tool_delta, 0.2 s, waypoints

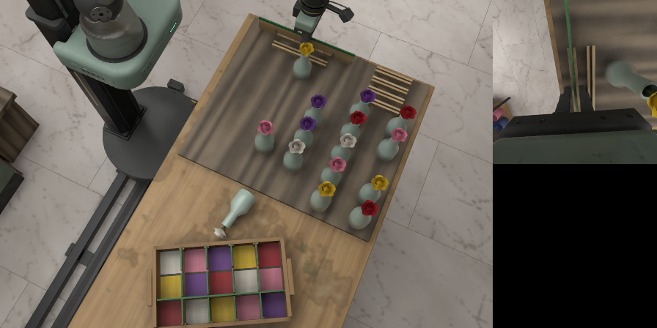R 161 1031 729, 0 100 0, -43 0 -90, 16. Base. Camera 1946, 0 94 33, 100 0 0

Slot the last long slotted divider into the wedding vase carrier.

R500500503 B500500500
